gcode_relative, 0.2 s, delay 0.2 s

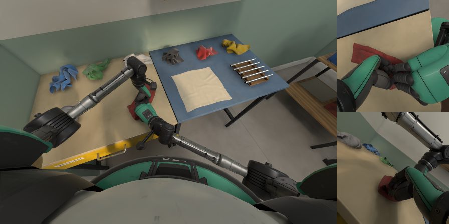R 358 183 812, 41 43 -80, 56 58 59, 5, tips 15 37 124, 21 57 126, 5 57 125, -13 57 121, -28 59 109. L 394 195 812, -55 46 -69, -53 45 72, 6, tips 16 -38 123, 21 -60 126, 4 -57 124, -13 -54 121, -27 -56 109. Base. Head 5 57. Camera 104 6 1321, 47 5 -88, 9 -100 -1

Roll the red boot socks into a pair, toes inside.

T1 G91 G1 X0.0 Y0.0 Z0.0 A0.0 B0.0 C0.0 S5.8
T1 M100 (thumb) -0.3 0.0 1.0
T1 M100 (middle) -0.9 0.3 0.1
T2 G91 G1 X0.6 Y-0.3 Z0.3 A-1.4 B-2.1 C0.3 S5.1
T2 M100 (thumb) -0.7 6.6 2.0
T2 M100 (index) 0.2 -4.3 1.0
T2 M100 (middle) -0.4 -4.0 1.5
T2 M100 (ring) 0.0 -4.2 0.0
T2 M100 (little) 0.0 -3.6 0.0
